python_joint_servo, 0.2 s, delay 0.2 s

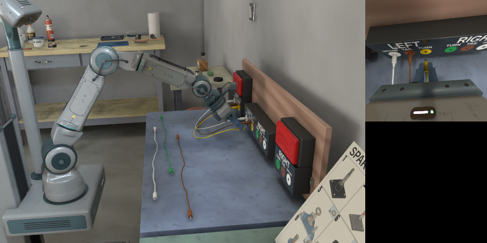R joints -22 27 -20 89 13 24 -4, 737 69 72, 66 1 -75, 1 -100 0, 11. Torso joints 279. Base. Camera 457 -1149 589, 5 93 -37, 100 -6 -4
arm.servo_j([-0.380, 0.476, -0.357, 1.557, 0.226, 0.421, -0.065])
arm.gripper.move(0.011)
torso.move(0.279)
base.move(0.000, 0.000, 0.000)

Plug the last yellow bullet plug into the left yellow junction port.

arm.servo_j([-0.357, 0.513, -0.348, 1.482, 0.234, 0.458, -0.069])
arm.gripper.move(0.000)
